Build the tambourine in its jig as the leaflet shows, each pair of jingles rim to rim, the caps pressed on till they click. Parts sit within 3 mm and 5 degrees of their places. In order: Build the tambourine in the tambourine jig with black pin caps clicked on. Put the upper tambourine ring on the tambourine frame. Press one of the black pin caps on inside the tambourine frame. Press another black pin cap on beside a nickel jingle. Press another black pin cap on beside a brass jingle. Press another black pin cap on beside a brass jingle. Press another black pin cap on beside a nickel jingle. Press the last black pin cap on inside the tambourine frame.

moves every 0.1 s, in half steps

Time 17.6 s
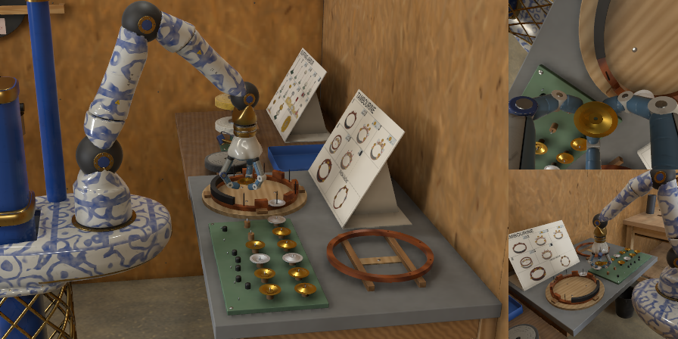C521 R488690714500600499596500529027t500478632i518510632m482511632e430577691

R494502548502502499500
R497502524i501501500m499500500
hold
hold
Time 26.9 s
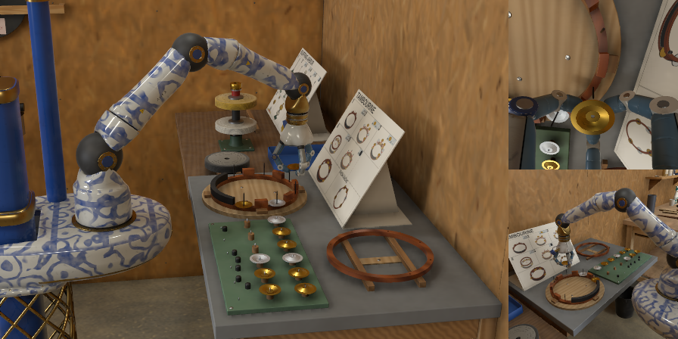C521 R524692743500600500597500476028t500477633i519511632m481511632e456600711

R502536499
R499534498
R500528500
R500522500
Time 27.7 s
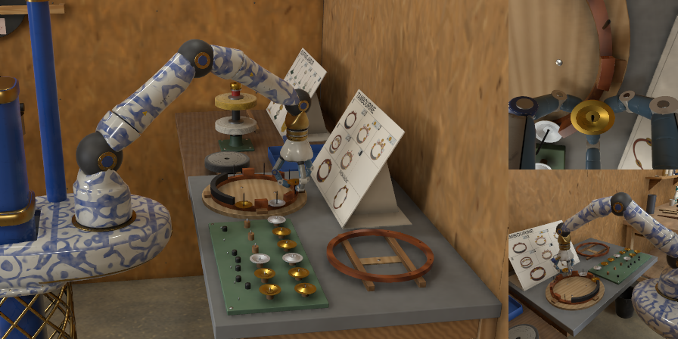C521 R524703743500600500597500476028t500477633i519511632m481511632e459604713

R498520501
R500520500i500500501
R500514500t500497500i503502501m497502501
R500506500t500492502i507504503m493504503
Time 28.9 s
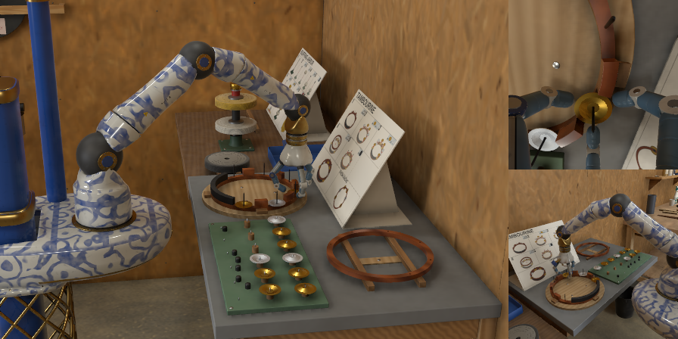C521 R524705743500600500597500476052t500466635i530517635m471517635e459605713

R499452498
R497450490500502500500
R496452478500506500500
R488464454500514500500
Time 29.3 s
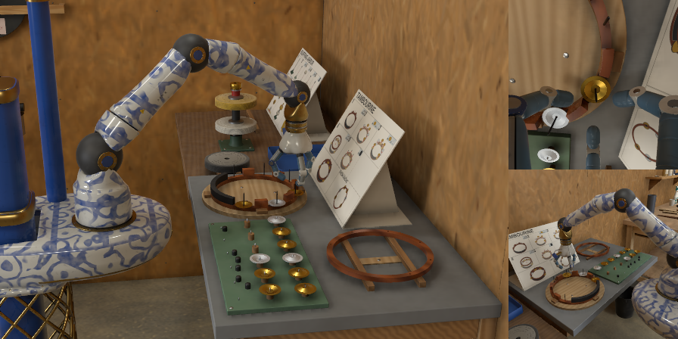C521 R524695740500600501596500473052t500465635i530517635m471517635e456600711

R482474428500522500500
R476482409498526501500
R474488399499530502500
R472492396501530502500
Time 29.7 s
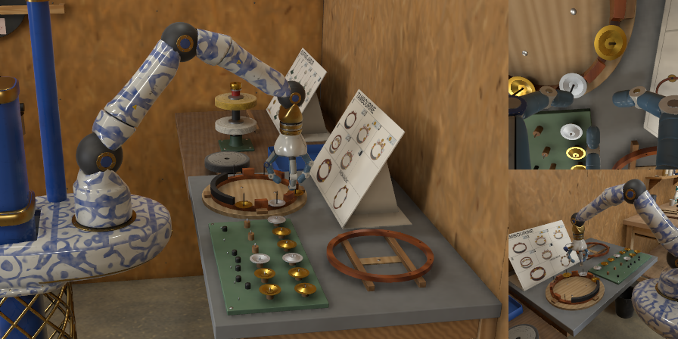C521 R518692720500600501589500455053t500465635i530517635m471517635e450591703

R474492393500532500500
R474494393498532501500
R472496396499530502500
R472498396499530502500
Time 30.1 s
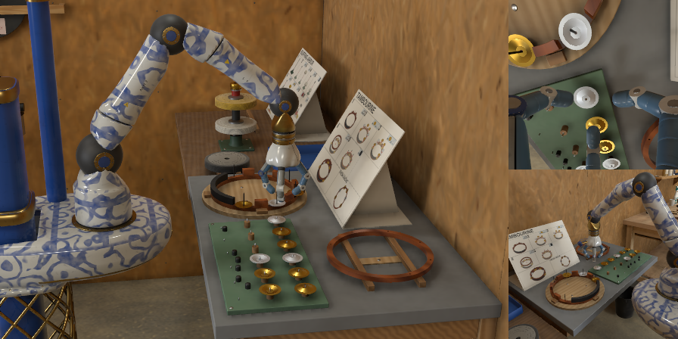C521 R513691698500600501577500436053t500465635i530517635m471517635e445585695

R474500393498532501500
R474502393498532501500
R472502396498530501500
R472504396498530501500
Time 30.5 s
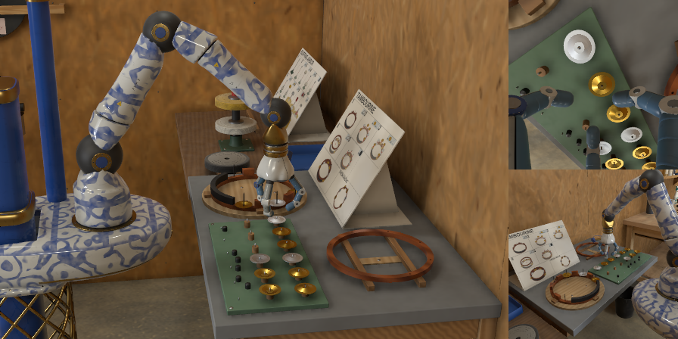C521 R507692676500600500560500420053t500465635i530517635m471517635e442582687

R472506396500530500500
R475508397501530502500
R474508395499530502500
R474510399498530501500
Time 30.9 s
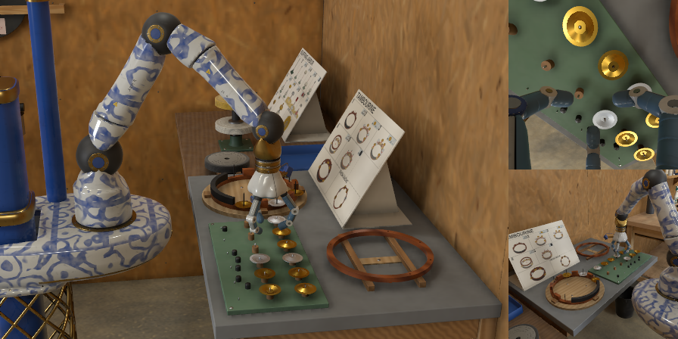C521 R502693654500600501541501409053t500465635i530517635m471517635e442582681

R476510407498528501500
R481508431500520500500
R488506454500514500500
R493502477
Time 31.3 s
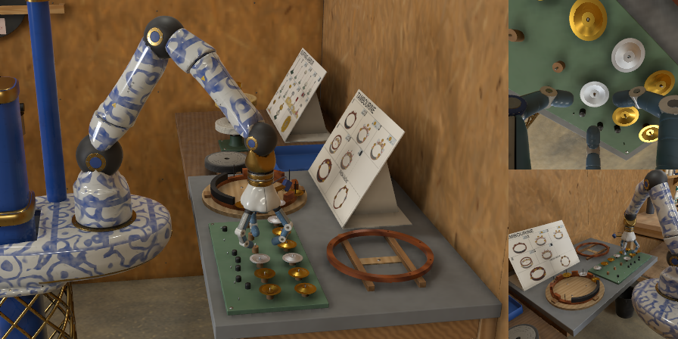C521 R498695641500600501528501404053t500465635i530517635m471517635e444583675

hold
hold
hold
R500514500
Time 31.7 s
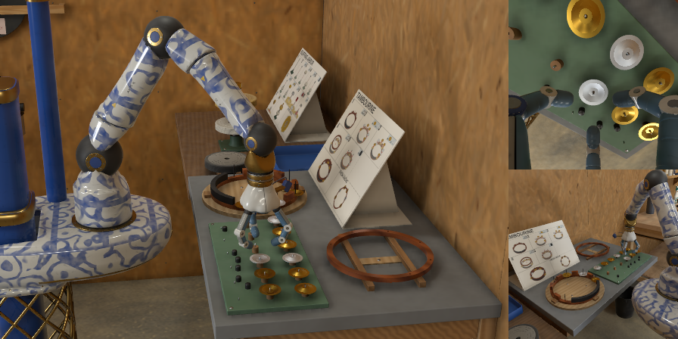C521 R498695640500600500528500404053t500465635i530517635m471517635e444583675

R500530500
R500540500e525516505
R500544500e528518502
R501542502
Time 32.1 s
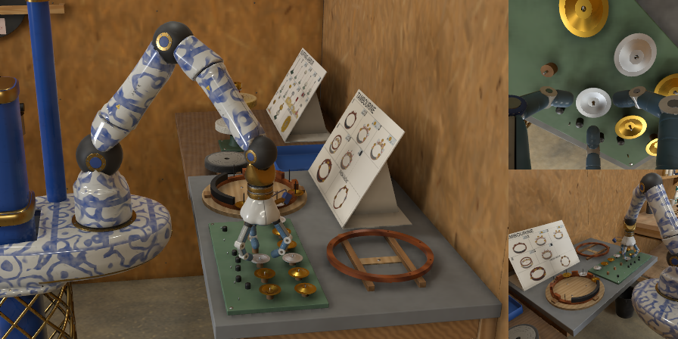C521 R498703641500600500528501404053t500465635i530517635m471517635e449586675

R500536500
R500524500
R500516500t500503498i498499497m502499497
R498512501t500509497i493496497m507496497
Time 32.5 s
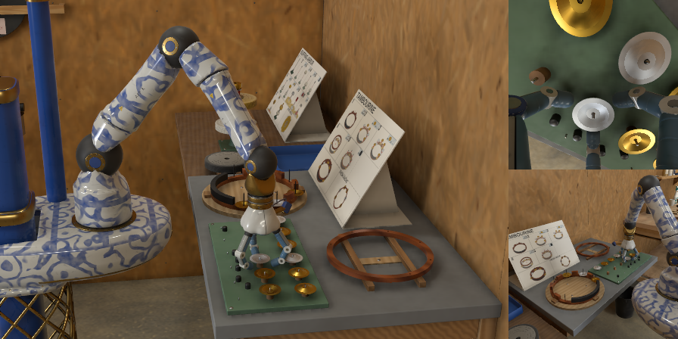C521 R498709641500600500528500404051t500466635i529517635m471517635e452588674

R500508500t500504499i500499500m501500500
Rt500501499i497498499m502498499
R500500500t500497499i497498499m502498499
Rt500503499i494497499m505497499
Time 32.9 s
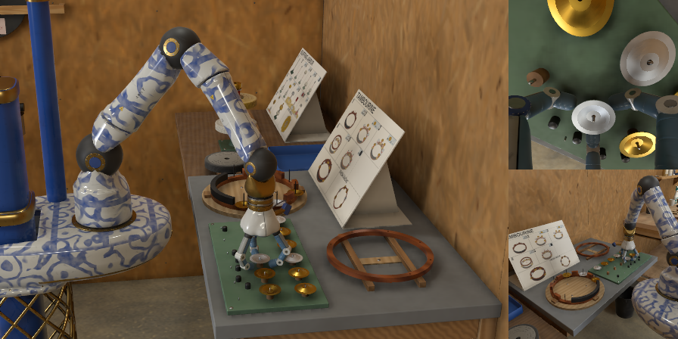C521 R498710641500600500528501404042t500470632i524514633m475514633e453589674

R500498500t500502500
R500494500t500502500i497498500m504498500
R500488500t500502500i499500500m501500500
R500478500t500503499i497498498m503499498
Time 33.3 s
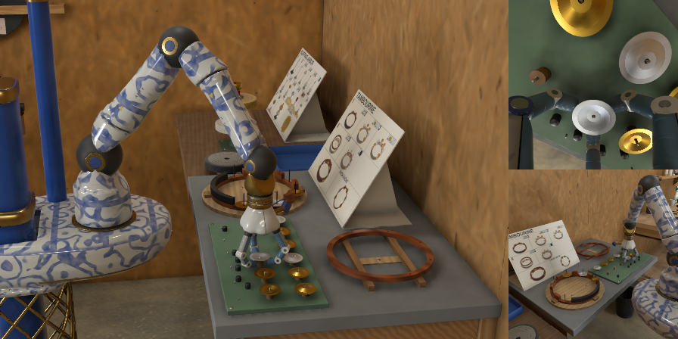C521 R498708641500600500528500404034t500473632i521512633m479512632e452588674

R500466500t500502500i499500500m501500500
R499454502i499499500m501499500
R499448511t500502499i497498499m503498499
R502454533500496500500t500501500i500499500m500500501
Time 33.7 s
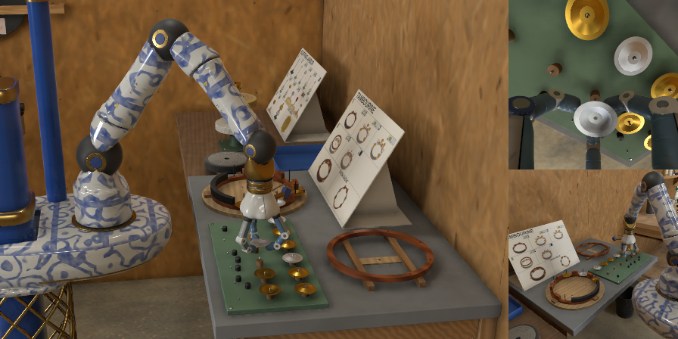C521 R498698642500600500528500404029t500475632i518510632m482511632e447584676

R503466558500494500500t500503499i498499499m502498499
R504478582498492501500i498499499m502498499
R504484601501490502500m502499499
R504486608501488502500t500501500i499500500
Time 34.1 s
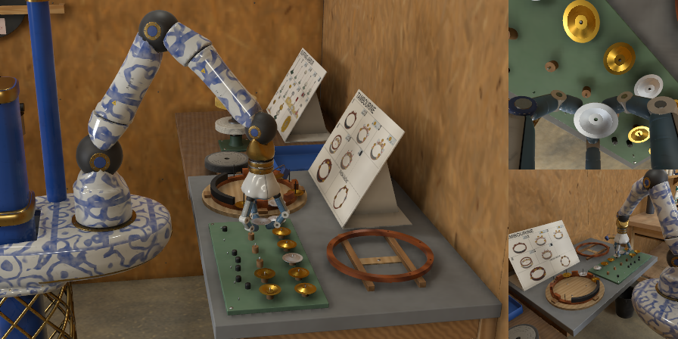C521 R499694660500600500534500406025t500477631i517510631m483510631e440581682

R504488610500488500500i501501501m499501501
R505488611500488500500t500500501
R503490612502488499500i502501501
R502492610502488499500m499501500
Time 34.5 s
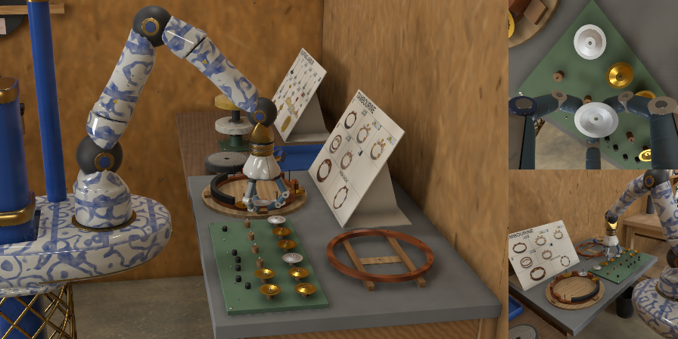C521 R500692684500600499543499410027t500477632i518511632m482510632e436579689

R504492610502488499500
R505494611502488501500
R504494610501488502500m499500500
R504494610500488500500
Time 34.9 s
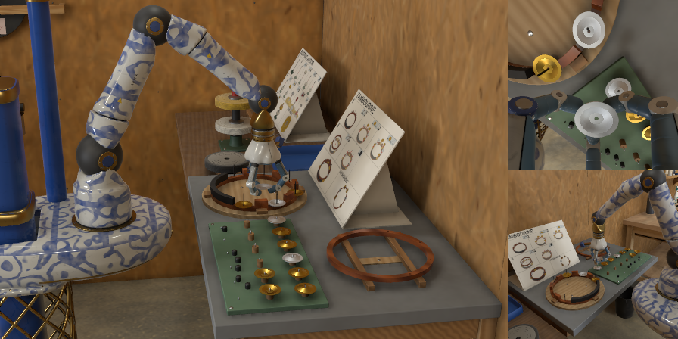C521 R500690707500600499550499414028t500477632i519511632m481511632e435580696

R502496610502488499500
R503498612502486499500i501500500
R504498610502488499500
R504498610502488499500
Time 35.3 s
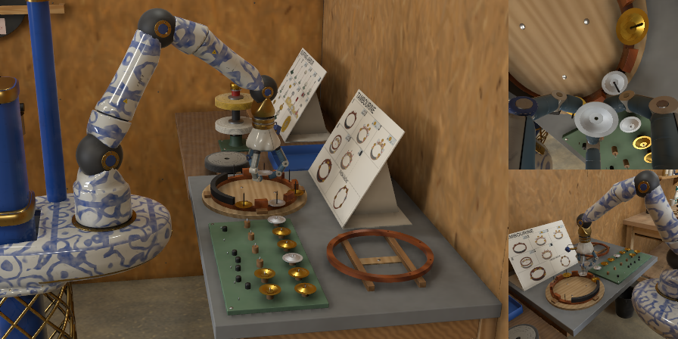C521 R501690730500600499558500418028t500477632i519511632m481511632e436583705

R503500612502488499500
R502502610502488499500
R504502610502488499500
R504502608502488499500
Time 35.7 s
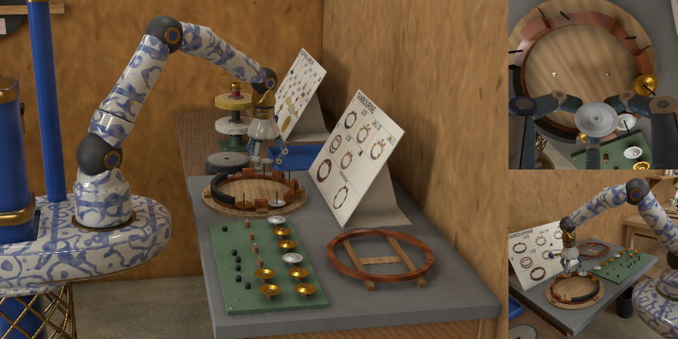C521 R502690753500600500565500424028t500477632i519511632m481511632e439589715

R504504608502488499500
R503504606502488499500
R503504599502490499500
R501502573502492499500
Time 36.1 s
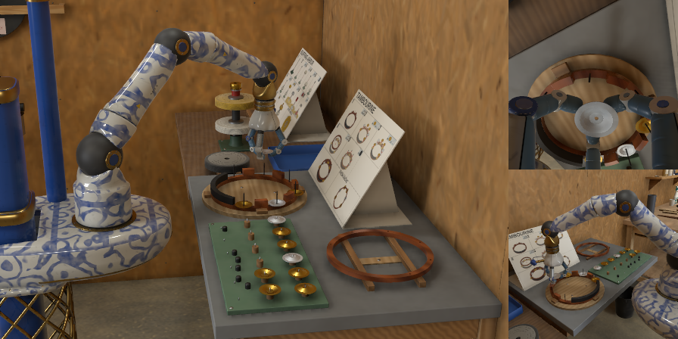C521 R502691773500600500570500429029t500477632i519511632m481511632e443599726

R502502548502494499500
R501500523
hold
hold
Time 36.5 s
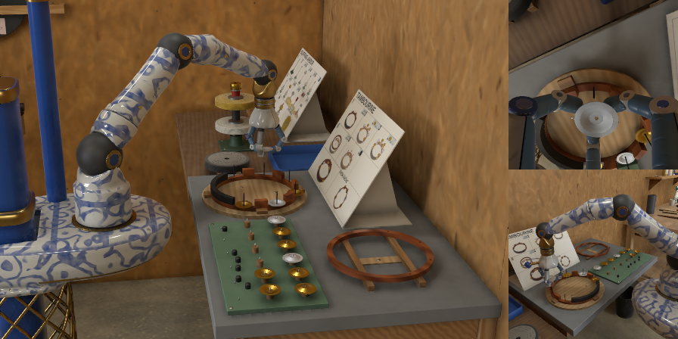C521 R502691779500600500572500431029t500477632i519511632m481511632e444603729

hold
hold
R499514502
R495528506
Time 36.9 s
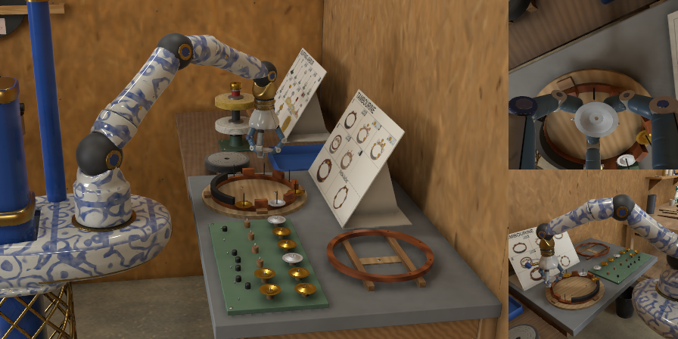C521 R502693779500600500572500431029t500477632i519511632m481511632e444603729

R497536505
R498534501
R499528498
R500522500
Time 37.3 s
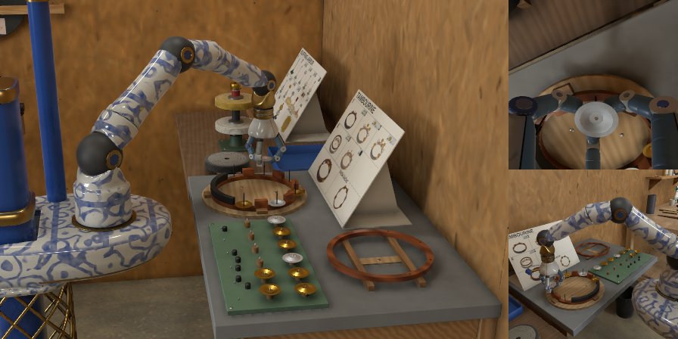C521 R502700780500600500572500431029t500477632i519511632m481511632e445605731

R500520500
R500518500
R501518498
R503520497
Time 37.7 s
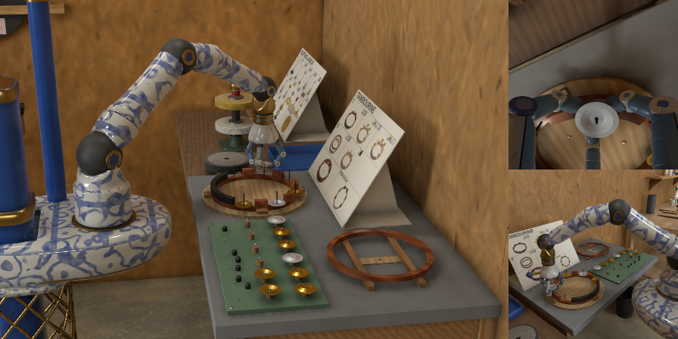C521 R502704780500600500572500431029t500477632i519511632m481511632e446607732

R505520496
R505520496
R501514498t500497501i503502501m497502501
R499506498t500492503i507504503m493504503
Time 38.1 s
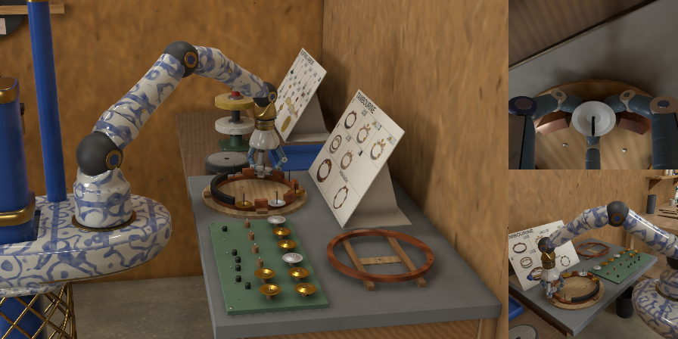C521 R503707779500600500572500431030t500477632i520511632m480511632e447608732

R500502500t500490502i510506503m490506503
Rt500492501
Rt500495501m495503501
Rt500498501
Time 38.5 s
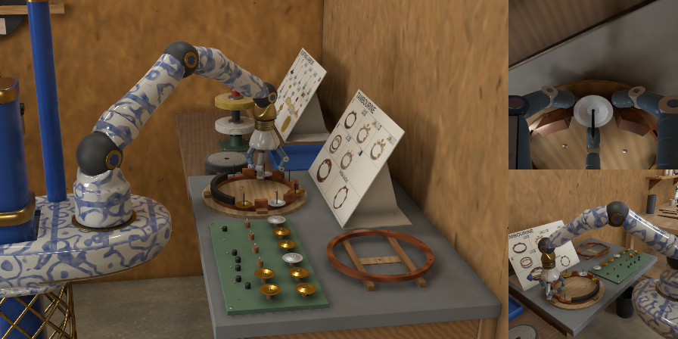C521 R503708779500600500572500431052t500466635i530517635m470517635e447609732

hold
hold
R499492498
R499480498
R500464500
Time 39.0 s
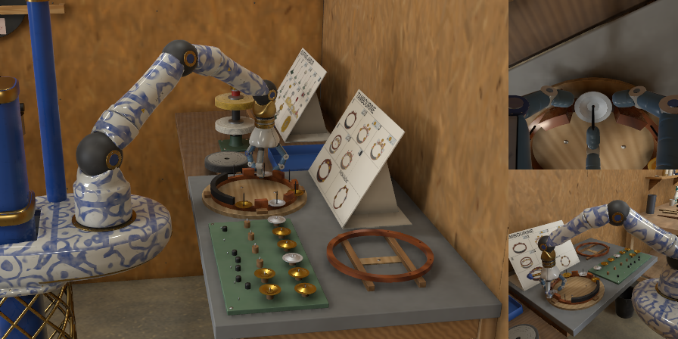C521 R502705779500600501572500431053t500466636i530517635m470517635e447608732

R499452498
R500450487500498500500
R500454473498494501500
R500466446498490501500
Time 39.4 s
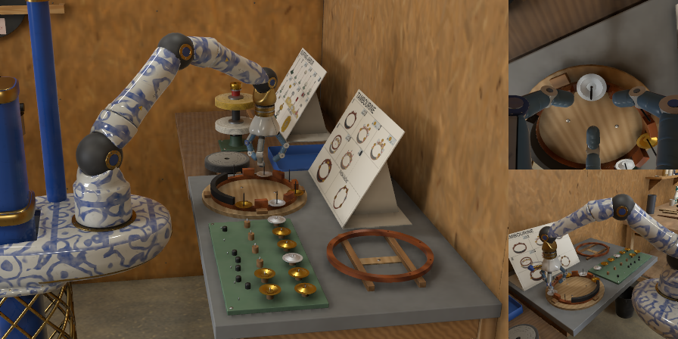C521 R502695775500600500574500433053t500466636i530517635m470517635e444603728

R498478419500484500500
R499486400500482500500
R498490392498480501500
R497494388498478501500
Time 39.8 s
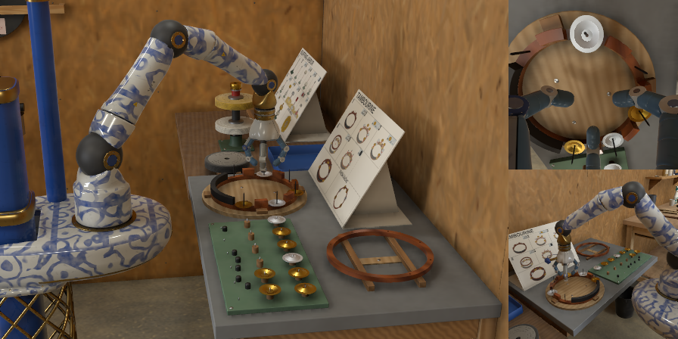C521 R502693754501600500583500444053t500466636i530517635m470517635e442592717

R497494388498478501500
R499494387498478501500
R500494389499478502500
R499496387499480502500
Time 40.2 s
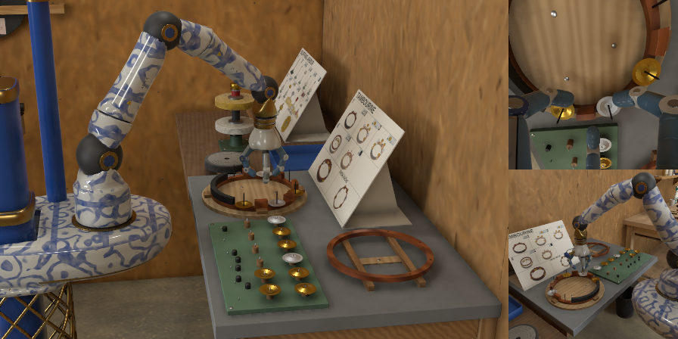C521 R502692734500600501590500456053t500466636i530517635m470517635e440585705

R499498387498480501500
R499498387498480501500
R497498388498478501500
R498498390498478501500
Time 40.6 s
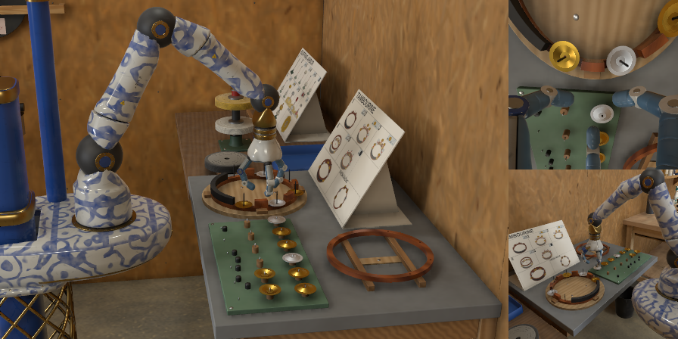C521 R502691707500600500596500472053t500466636i530517635m470517635e438581694

R500500389498478501500
R499500387498480501500
R499502387498480501500
R497502388498478501500
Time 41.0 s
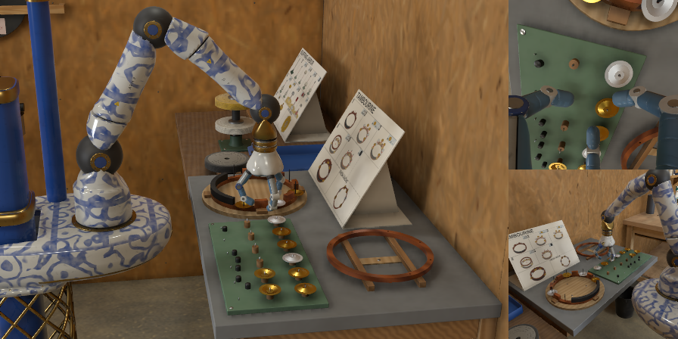C521 R502692684500600500599500487053t500466636i530517635m470517635e437579685

R498502390498478501500
R499504387498480501500
R499504387498480501500
R500506389500478500500
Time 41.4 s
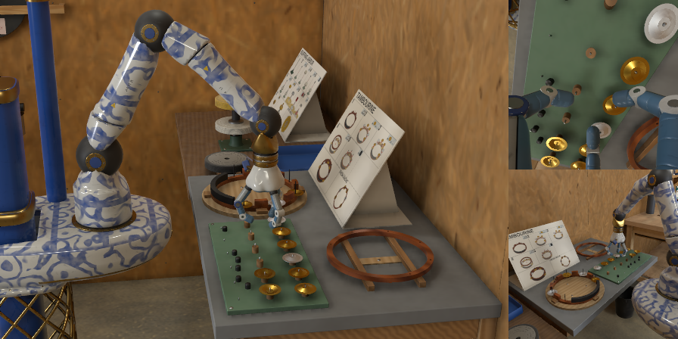C521 R502692660500600500600500503053t500466636i530517635m470517635e439580677

R497506388500478500500
R497508388498478501500
R498506390498480501500
R499508394498480501500
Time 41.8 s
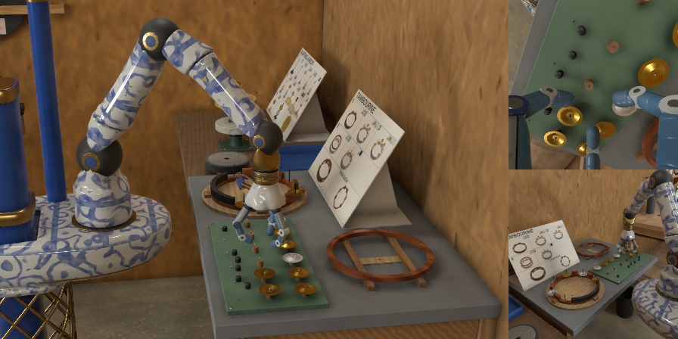C521 R501694637500600501598500518053t500466636i530517635m470517635e443583668

R499508402498482499500
R498506425498486499500
R497502451500490500500
R499500477
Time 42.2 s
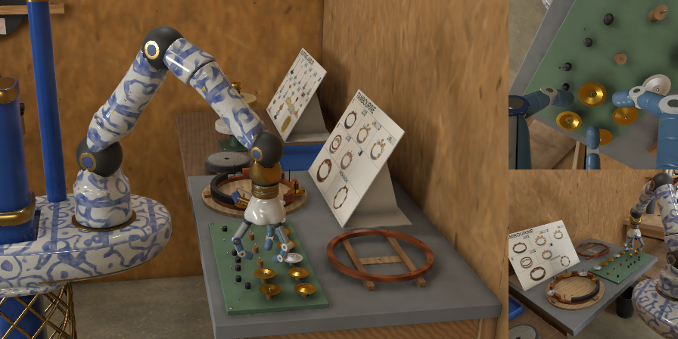C521 R501695623500600501596500528053t500466636i530517635m470517635e445586660

hold
R500500500498500499500
hold
hold
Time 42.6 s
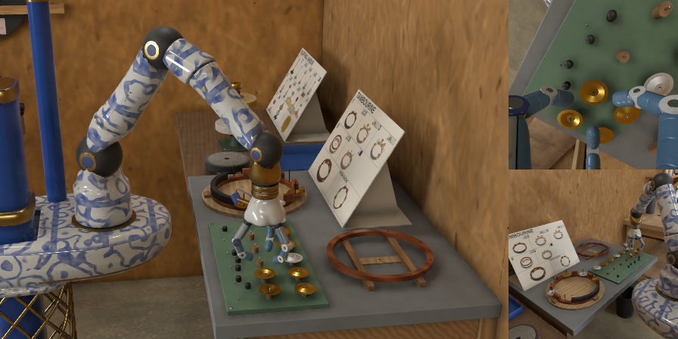C521 R501695623500600500596500528053t500466636i530517635m470517635e445586660

R501514502
R501528502
R500542500
R500546500
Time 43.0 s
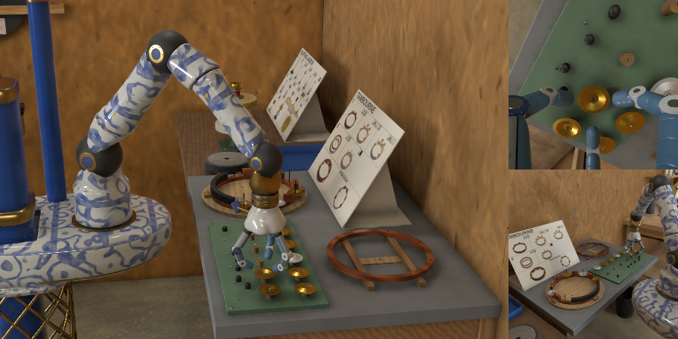C521 R501702623500600500596500528053t500466636i530517635m470517635e448588659

R500542500
R500534500
R500524500
R500518500t500503498i498499497m503499497
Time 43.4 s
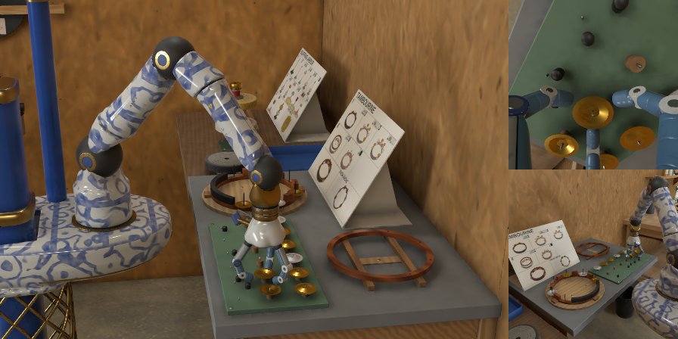C521 R501708623500600500596500528052t500466635i530517635m470517635e451591657

R500512500t500509497i493496497m507496497
R500508500t500501499i499500500m501499500
Rt500501498i497499499m503498499
Rt500500499i496498499m504498499
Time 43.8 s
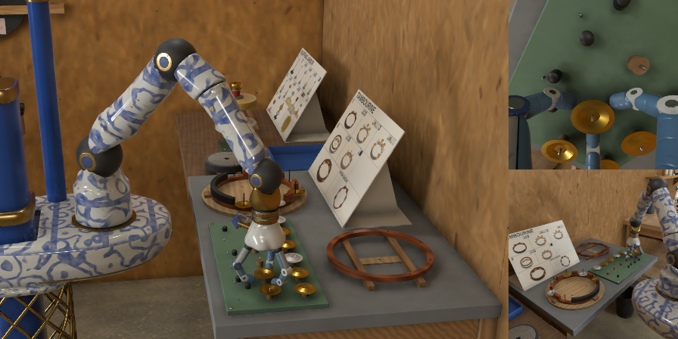C521 R501710623500600500596500528044t500470633i526515634m474515634e452592656

R500498500t500507499i495497499m505497499
Rt500502500i496497500m505497500
R500494500t500504500i497498500
R500488500t500501500i498499499m502499499
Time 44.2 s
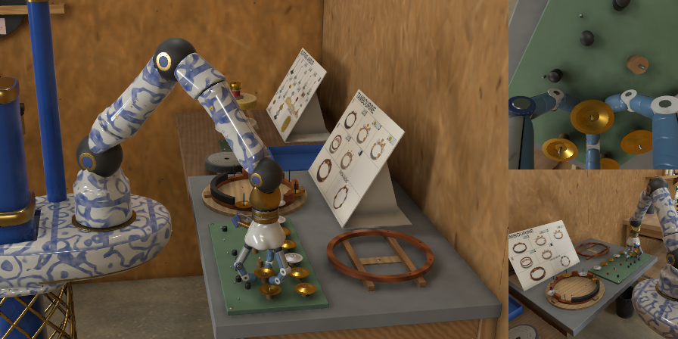C521 R501709623500600500596500528033t500474632i521512633m480512633e452592657

R500476500t500503499i496498498m503498498
R500464500t500499500i499500500m501500500
R499452504t500501499i497498499m503499499
R500448515t500501501i501500501m499501501
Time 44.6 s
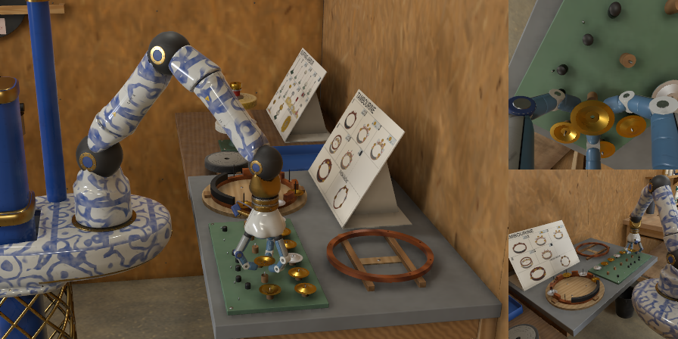C521 R501702623500600500596500528029t500475632i519511632m482511632e448588658

R505454538500498500500t500502500i499499500m501499500
R511466564500496500500t500502499i498499499m502499499
R514478588501496502500t500502499i499499499m501499499
R515484604501494502500t500501500
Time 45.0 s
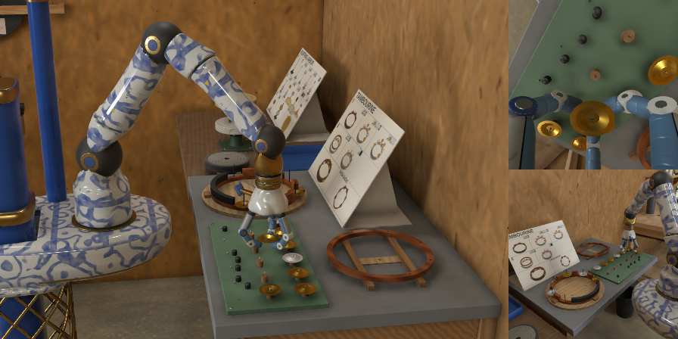C521 R503695635500600500595500530025t500478631i517510631m483510631e444584665

R515488612500494500500i501501501m499500501
R515488612502494499500
R515490612502494501500i501501501m498501501
R517490612502494499500
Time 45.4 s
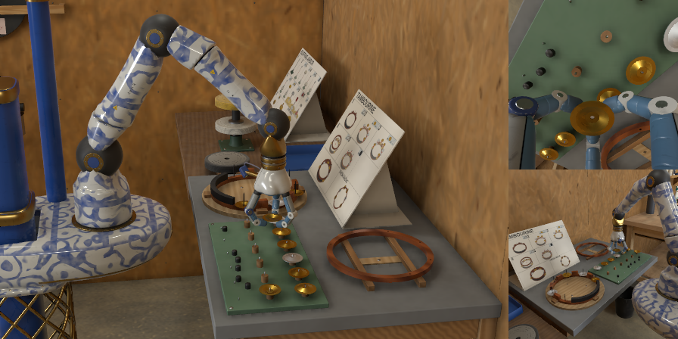C521 R506692662500600500594500534027t500478632i518511632m482510632e442582674

R517490612500494500500t500499500
R516492614500494500500i501500500
R518494614502494499500
R516494614502494499500
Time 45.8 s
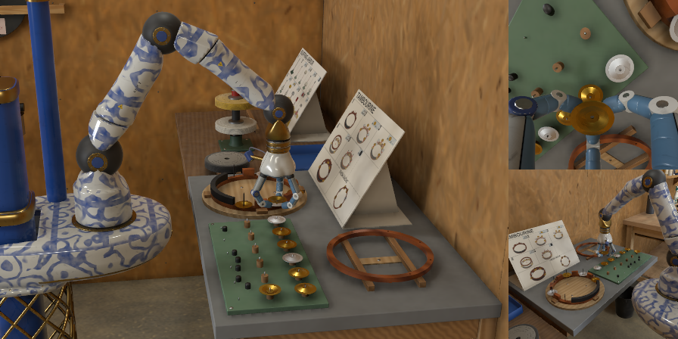C521 R510691686500600499592500538028t500477632i519511632m481511632e442582682

R515494612502494499500e510510545
R515494612502494499500
R516496614502494499500
R517498610500494500500
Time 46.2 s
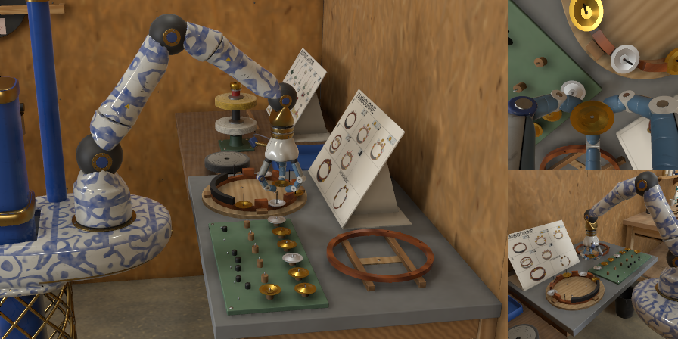C521 R513689709500600500591500542028t500477632i519511632m481511632e445584691

R515500612500494500500
R516500614502494499500
R515500612502494499500
R517500610502494499500
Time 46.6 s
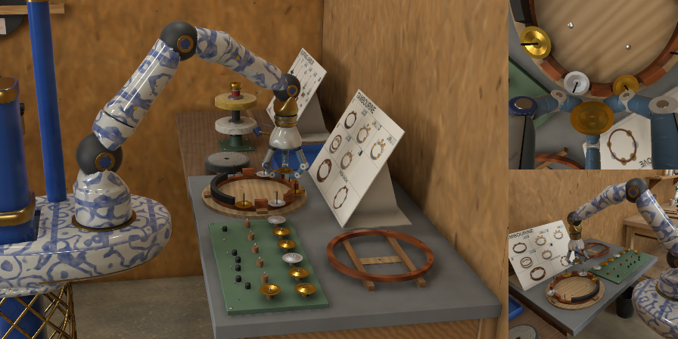C521 R516690733500600499589501546028t500477632i519511632m481511632e450590701

R518502614502494499500
R516504614502494499500
R515504610502494499500
R513504598501494498500
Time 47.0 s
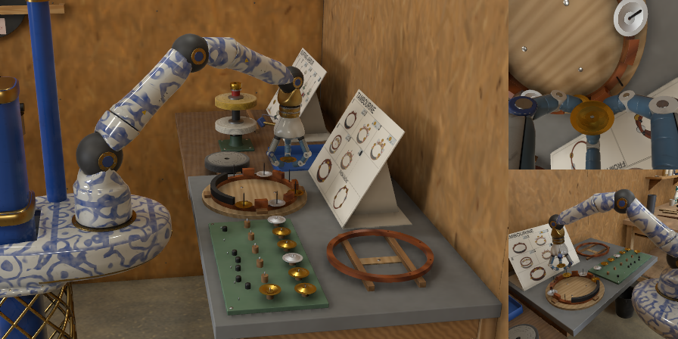C521 R519690754499600499587501550028t500477632i519511632m481511632e455600713

R510504574
R506502548
R505500524502498499500
hold
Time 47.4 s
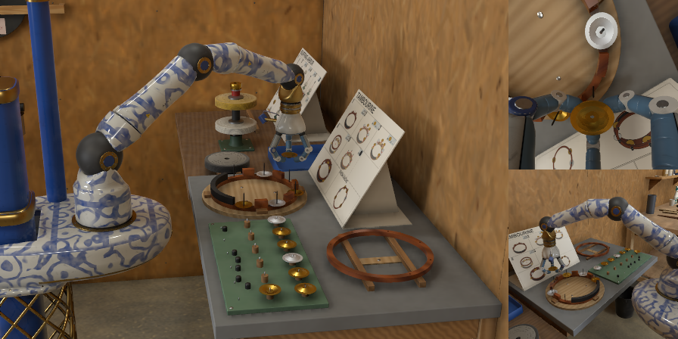C521 R521691765500600500586501552028t500477632i519511632m481511632e457607719

hold
hold
R500514500
R501530502
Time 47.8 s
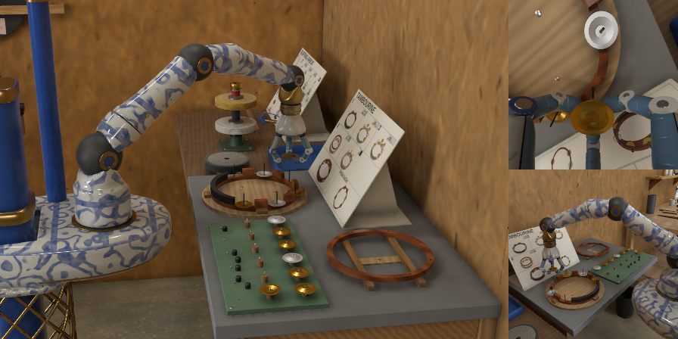C521 R521693765500600500586500552028t500477632i519511632m481511632e458607719

R501538502
R500536500
R499530498
R499522498
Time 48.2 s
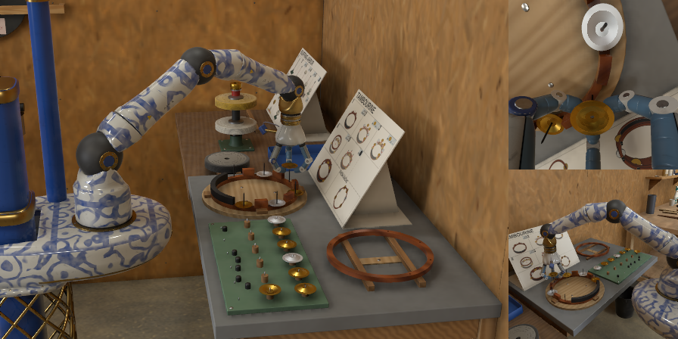C521 R521700765500600500586500552028t500477632i519511632m481511632e459610720

R500520500
R500518500
R500520500
R498520499
